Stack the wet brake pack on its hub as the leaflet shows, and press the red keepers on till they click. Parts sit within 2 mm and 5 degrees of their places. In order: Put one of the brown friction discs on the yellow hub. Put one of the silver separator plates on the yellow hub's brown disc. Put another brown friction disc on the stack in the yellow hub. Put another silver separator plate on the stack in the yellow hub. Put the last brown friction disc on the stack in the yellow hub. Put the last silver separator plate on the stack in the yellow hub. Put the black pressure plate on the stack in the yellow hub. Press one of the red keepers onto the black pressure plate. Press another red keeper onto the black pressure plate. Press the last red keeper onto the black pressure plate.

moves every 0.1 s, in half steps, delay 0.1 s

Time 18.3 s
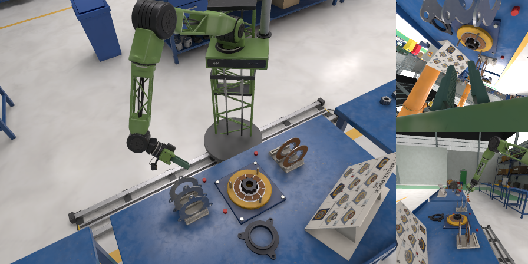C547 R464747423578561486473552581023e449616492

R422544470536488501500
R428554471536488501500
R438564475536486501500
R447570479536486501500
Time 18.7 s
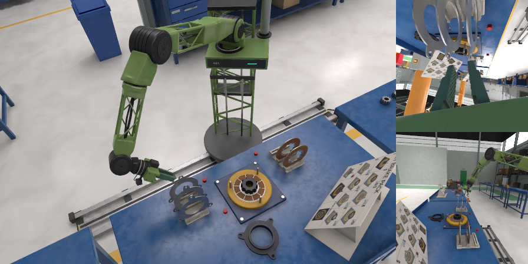C547 R447757417577563511464529589023e442640484

R462570486535488501500
R477566493533488500500
R493548503524490501500
R505532505516494501500
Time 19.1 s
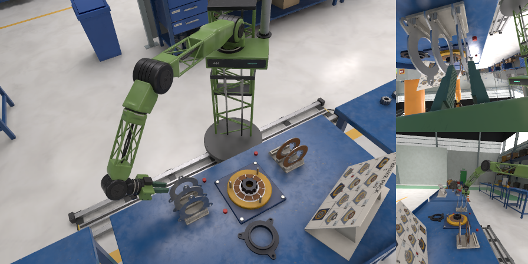C547 R441771415575559532456507590023e440666477

R507510505508496500500
R504504503
hold
hold
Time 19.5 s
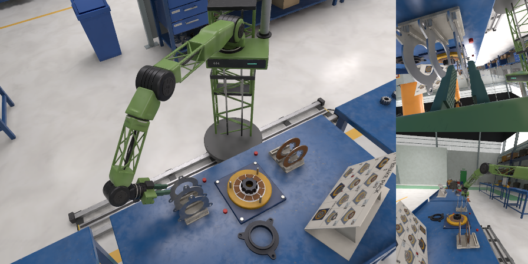C547 R442772416574557535455504589023e441669476

hold
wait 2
R502502498
hold
hold
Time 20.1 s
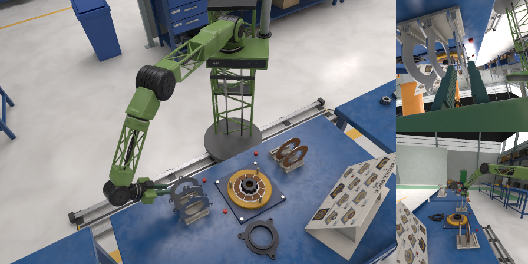C547 R442772416574557535455504589023e441669475

hold
R513508507
R524518513502502500500
R530522514
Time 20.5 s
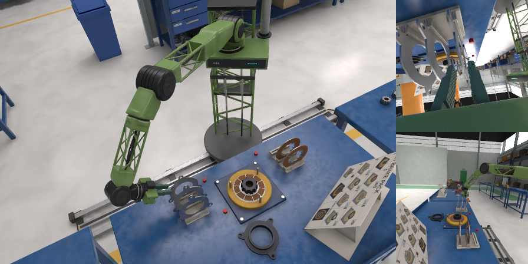C547 R445774417574557535455503589023e442668475

R526520513
R515512507
hold
R500500500
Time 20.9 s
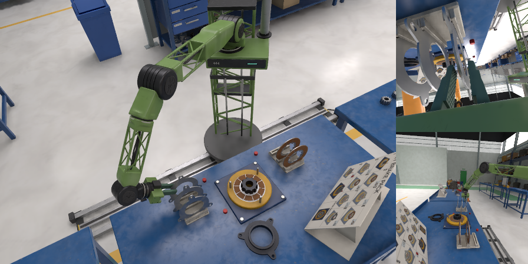C547 R448777419574557535456503590023e443667475

R502500500500500500477
hold
hold
hold
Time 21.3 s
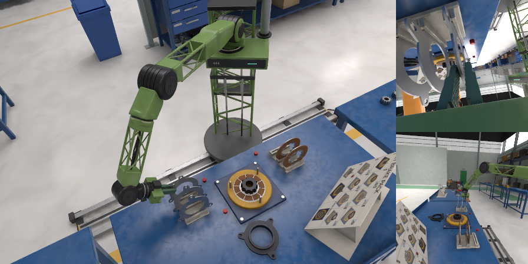C547 R448777419574557535456503590004e443667475

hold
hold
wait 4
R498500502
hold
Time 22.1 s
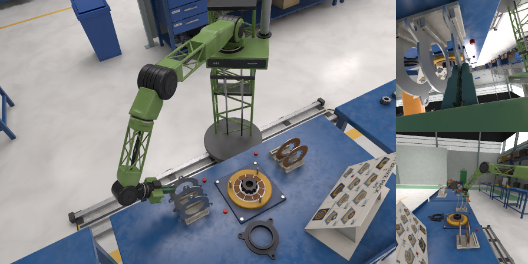C547 R448777419575557535456503590003e443667475

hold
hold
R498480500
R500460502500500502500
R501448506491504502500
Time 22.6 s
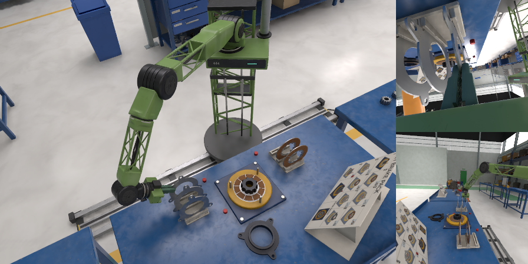C547 R448775419574557534456503590004e444663475

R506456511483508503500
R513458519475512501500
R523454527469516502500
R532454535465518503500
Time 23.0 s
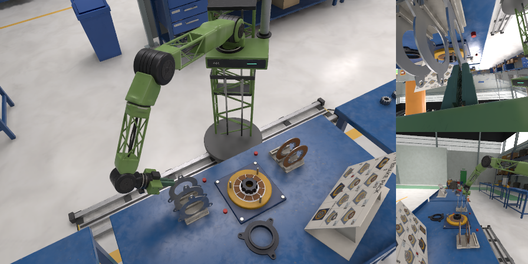C547 R450765422576562521462516591000e443641482

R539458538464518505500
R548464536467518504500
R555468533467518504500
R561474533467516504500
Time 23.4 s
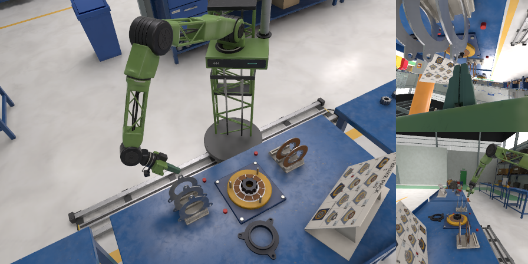C547 R460757430575566494474538588000e447618492

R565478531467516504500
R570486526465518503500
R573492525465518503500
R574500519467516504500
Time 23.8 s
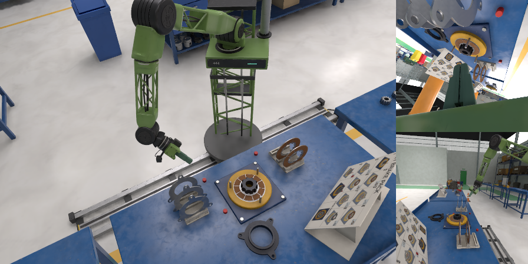C547 R474753436570563467483560578000e453606496

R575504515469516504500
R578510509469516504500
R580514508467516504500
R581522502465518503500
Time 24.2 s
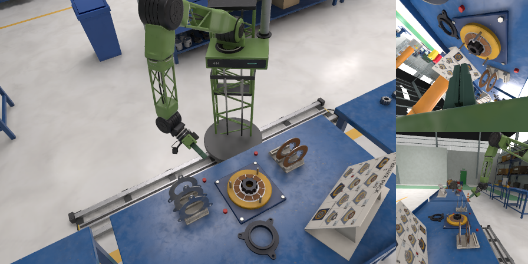C547 R491754439563555445490576564000e461607491

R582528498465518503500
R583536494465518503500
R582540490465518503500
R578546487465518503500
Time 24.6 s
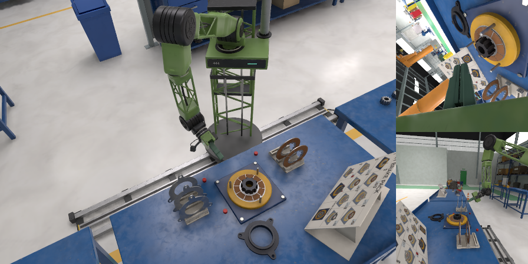C547 R509760438553540425494590543000e474623477

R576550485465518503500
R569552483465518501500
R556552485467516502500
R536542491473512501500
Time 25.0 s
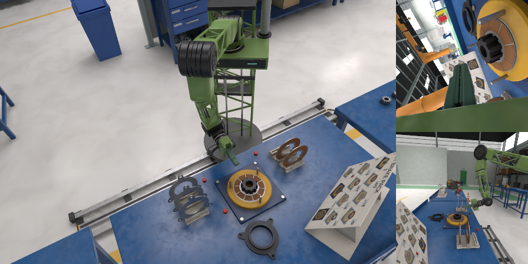C547 R524771435542521412496598521000e493649461

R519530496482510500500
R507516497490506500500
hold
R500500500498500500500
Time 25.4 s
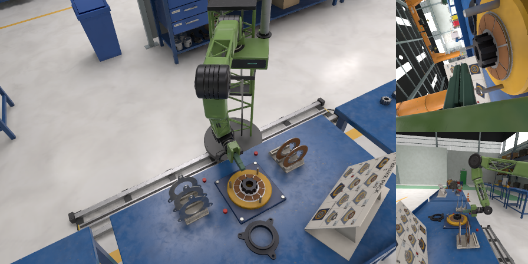C547 R527777434537511408496599510000e499660458

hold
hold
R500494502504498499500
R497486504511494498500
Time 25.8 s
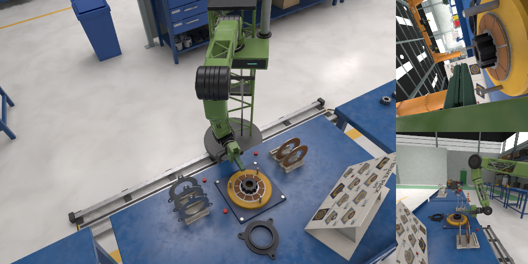C547 R528776434537511408496599510000e498659458

R487468502519490498500
R473454501525486497500
R458442498529482496500
R447438491532480494523
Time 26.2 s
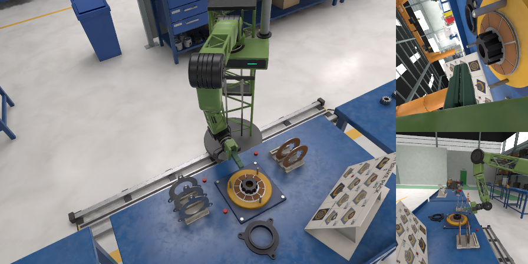C547 R524769435545523413497597524000e488638466

R438436486534480494500
R430438484533480496500
R424444481533480496500
R418450480533482496500
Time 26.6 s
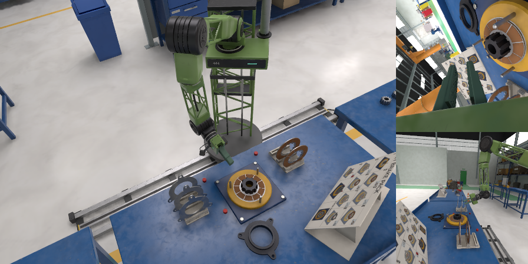C547 R510756432557539428496589545023e474613482

R417460477533482496500
R415468477531482496500
R413478475531482496500
R413484475531482496500
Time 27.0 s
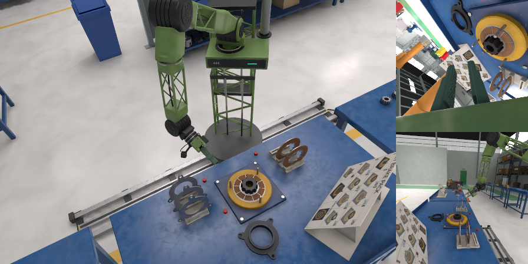C547 R492748427567552447491576564023e463604492

R411494476531482496500
R411504476531482496500
R413512477533482496500
R414520479534482494500
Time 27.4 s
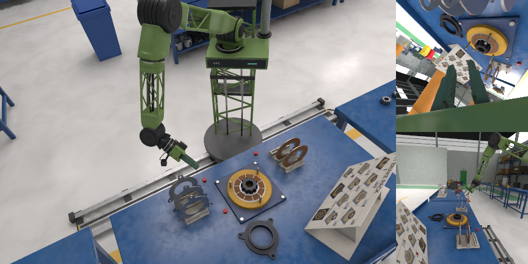C547 R473747422574560470484560578023e453611492

R418530480532482494500
R420540480531482496500
R426546481531482496500
R430552482532482494500
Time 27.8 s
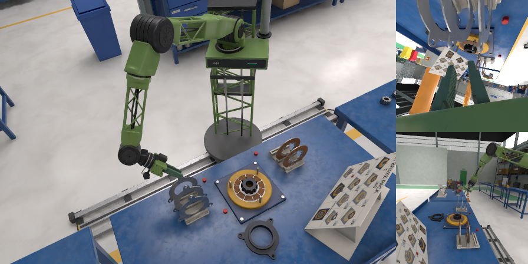C547 R455753417579561495474540588023e443632486

R438558486532482494500
R447560489529482496500
R462558495527484495500
R478556500528484493500
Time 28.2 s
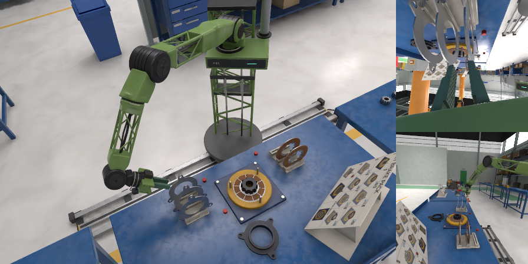C547 R442765415580557520463521591023e438661479

R493546505524486494500
R505530507517490497500
R509510506511494498500
hold
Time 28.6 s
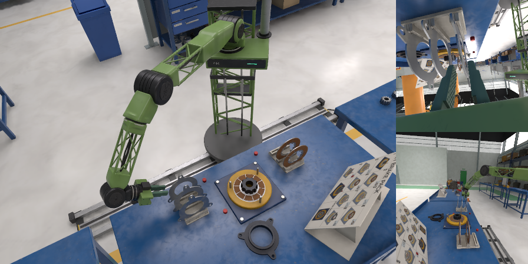C547 R440773416579551535456507589023e438676476

hold
hold
hold
hold
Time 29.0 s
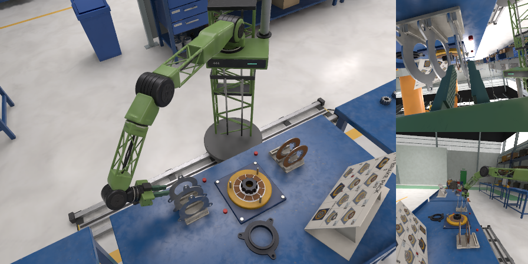C547 R441773416579550536455507589023e438677476

hold
R502502500
hold
hold
hold
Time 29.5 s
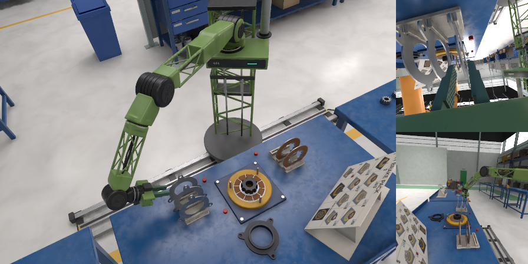C547 R441774416579550536455507589023e439677476

R513508507
R526516511
R530518514
R526518513
R515512507
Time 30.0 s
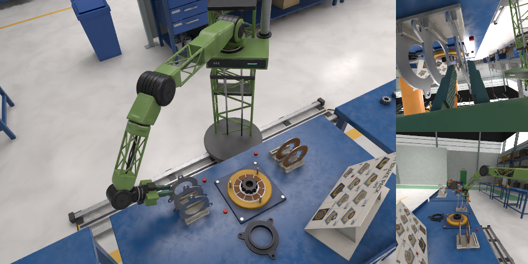C547 R446777418579550536455507589023e441674475

R506504501
hold
R500500502500500500477
hold
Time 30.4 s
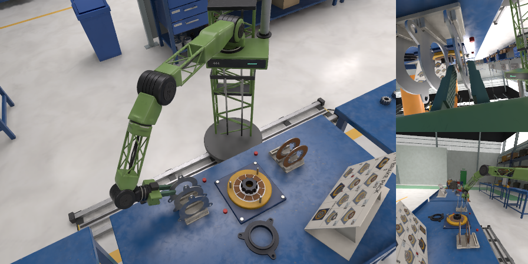C547 R447778419579550536455507589023e441674475

R500500500
hold
hold
hold
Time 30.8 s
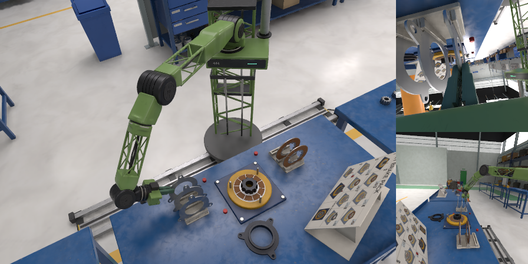C547 R447778419579550536455507589004e441674475

hold
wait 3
R500482500
R500460500
R507438507498502500500
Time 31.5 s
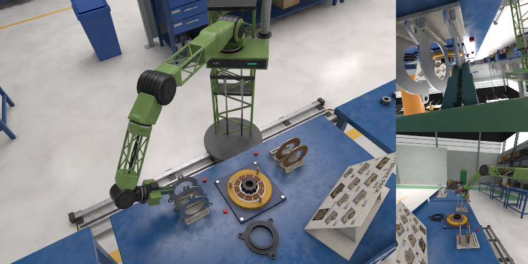C547 R447776419579550536455507589003e441670475

R517432518496504499500
R535432529490506500500
R551436539482508498500
R565444542476512499500
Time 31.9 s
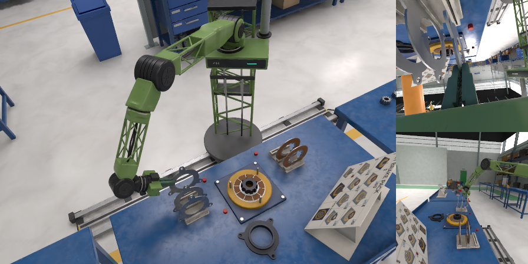C547 R453763423580553529459512590003e444647480

R573454541471514500500
R575466535469516502500
R573474531469516502500
R569482524469516502500
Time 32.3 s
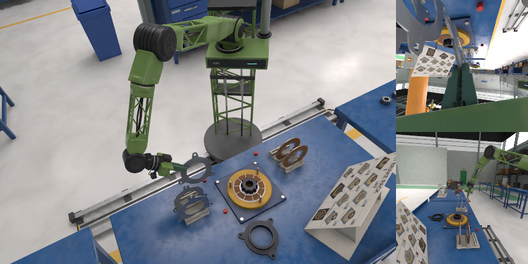C547 R466755431581558511467529590003e449627486

R567490520467516502500
R566496517467516502500
R562500514467516502500
R563504511467516502500
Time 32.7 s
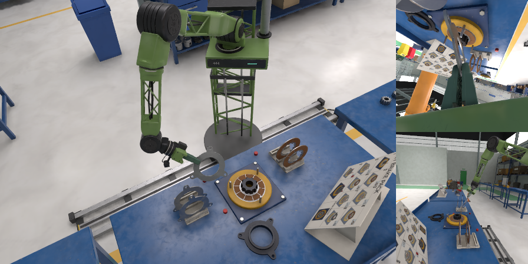C547 R483753435578560483478552583003e457610491

R562510508467516500500
R560514506467516500500
R558516503467516502500
R559518502467516502500
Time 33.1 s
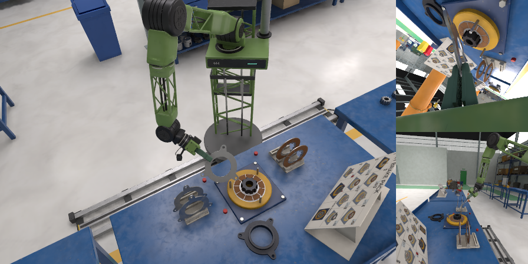C547 R496755437574554459487570570003e463610489

R559520500467516502500
R556524497467516502500
R556526497465516501500
R554530494465516501500
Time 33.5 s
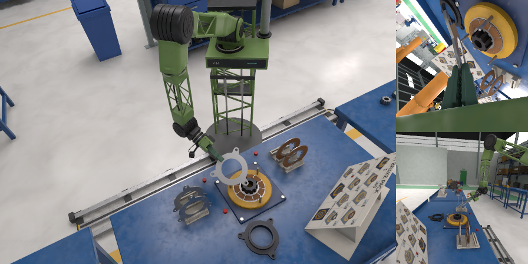C547 R508760437566544439492585552003e470618480

R552534494467516502500
R553536492467516502500
R549536491465516503500
R545540491465516503500
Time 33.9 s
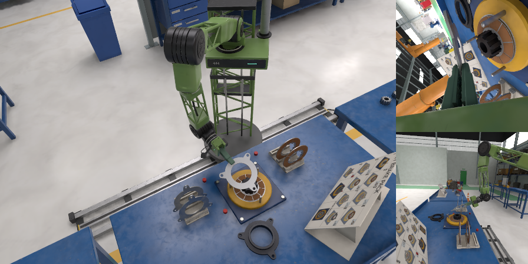C547 R519767435557528423495595531003e481637468

R538542491467516502500
R530536494473512501500
R517528495482508500500
R507516497490504500500
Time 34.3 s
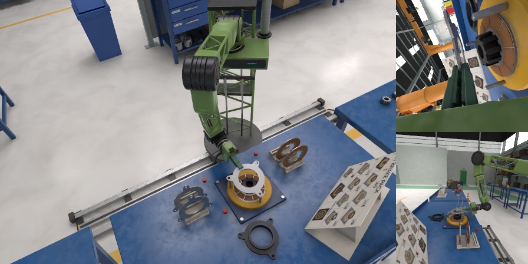C547 R526775434548512413495599512003e491656460

R502506500
hold
R500498500496500497500
hold
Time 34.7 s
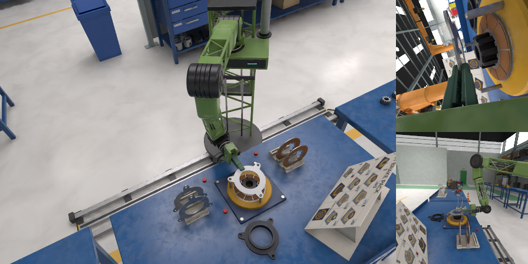C547 R527776434547511412495599509003e491658459

hold
hold
hold
hold
hold
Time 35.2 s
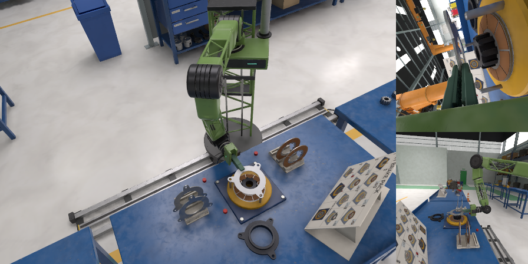C547 R527776433547510412496600509003e491659459

R500496502
hold
R500498500
hold
R500502500
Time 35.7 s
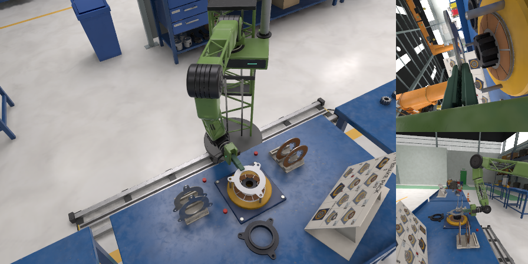C547 R527776433547510412496600509003e491659459

R500510500
R502520500496502499500
R502526500
R500526500498500500500
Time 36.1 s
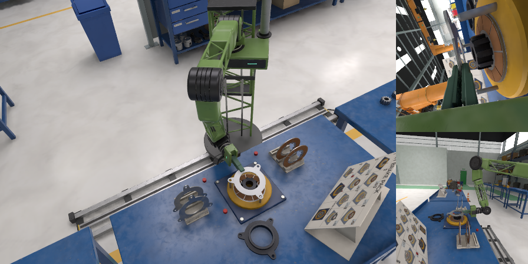C547 R527780434546509412496600508003e492664458

R498524500
R500524500
R500524500
R500524500
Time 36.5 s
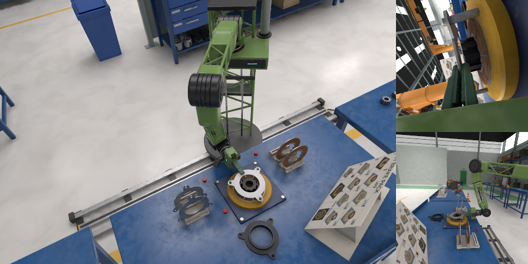C547 R527786434546509412496600508003e491669457

R500524498
R500520498
hold
hold
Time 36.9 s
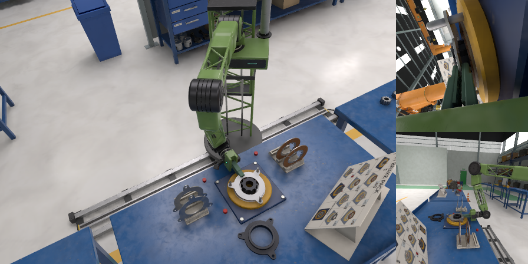C547 R527790434547509412496600508003e491674456

hold
R500500500500500500514
R500500500500500500503
R497498504
R491498516
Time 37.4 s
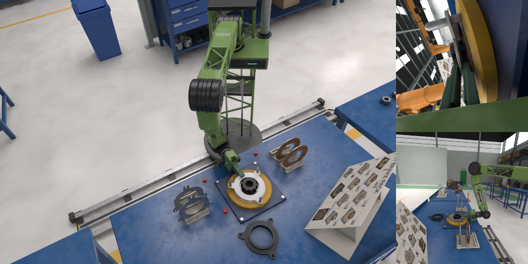C547 R527790434547509412495600508008e491674456

R486496528
R484496531
R486496528
hold
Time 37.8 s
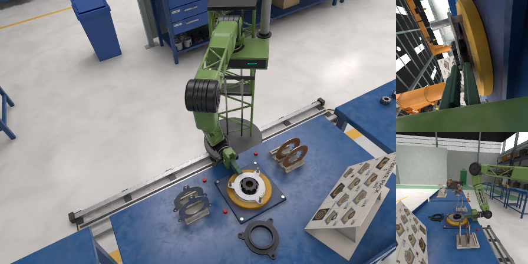C547 R524789439546509412495600508008e486675457

hold
hold
hold
R500496502506498501500
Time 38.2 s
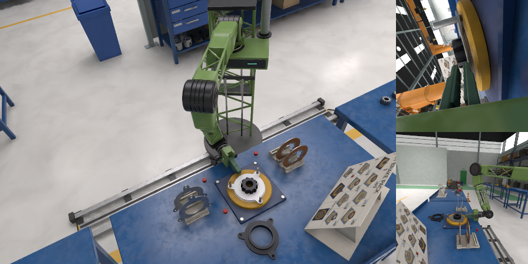C547 R524789440547509412495600508008e485675457

R503490505514496501500
R508478510522492500500
R516470511530490502515
R524462515534488503500
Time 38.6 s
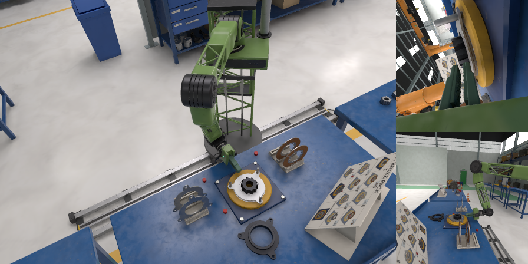C547 R525786441550520416495598520008e485661460

R531458516536488503500
R537456518536488505500
R541456518536486505500
R543458519536486503500
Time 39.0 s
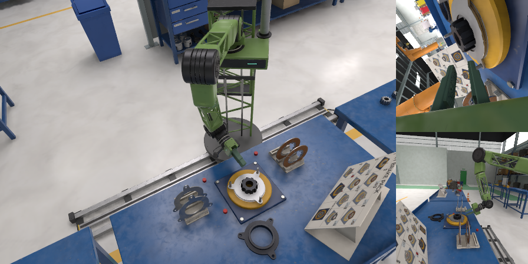C547 R532777445556541428490590543023e492635466

R543462519536488503500
R547466520536488503500
R551468522536486503500
R551472522536486503500
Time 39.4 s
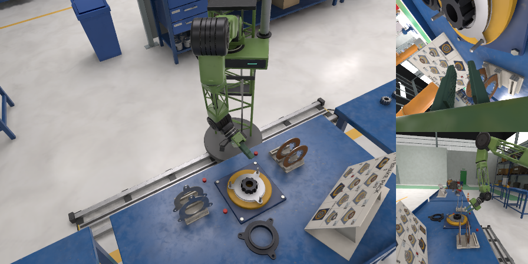C547 R542769449561559446483575564023e503615474

R549476522536488503500
R551482522536488503500
R549486522536486503500
R549492522536486503500
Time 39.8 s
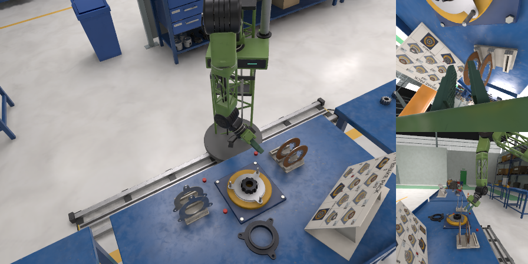C547 R552765454563571469475556579023e514603480

R549496522536488503500
R548502524536488503500
R546504523536488503500
R542510523535488501500
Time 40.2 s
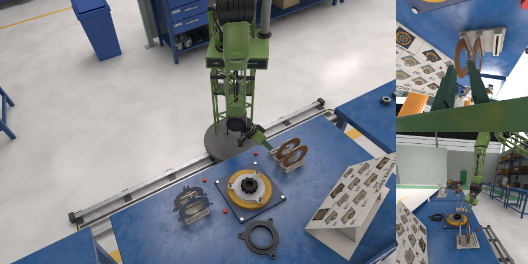C547 R563764459563577495467533588023e524601481

R540514522535488501500
R536518522534488503500
R531518520532490502500
R521516516524492503500
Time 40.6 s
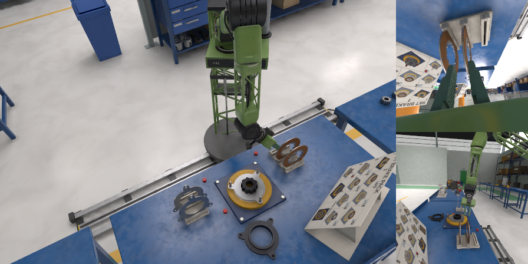C547 R571767464561576520459510590023e532607477

R512512511516494501500
R507506507508496500500
hold
R500498500
